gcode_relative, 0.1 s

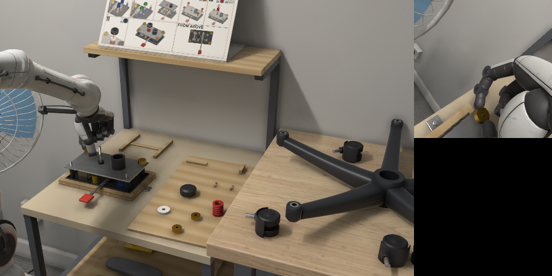R 604 144 57, 4 3 -100, 87 48 5, 0, tips 10 50 154, 39 80 156, 9 63 104, -14 57 93, -31 57 84. Base. Camera -494 -786 785, 81 39 -44, 43 -90 1

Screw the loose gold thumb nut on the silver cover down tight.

G91 G1 X0.0 Y0.0 Z0.0 A0.0 B0.0 C0.0 S0.0
M100 (thumb) 1.8 -1.0 0.1
M100 (index) -1.5 0.8 0.1
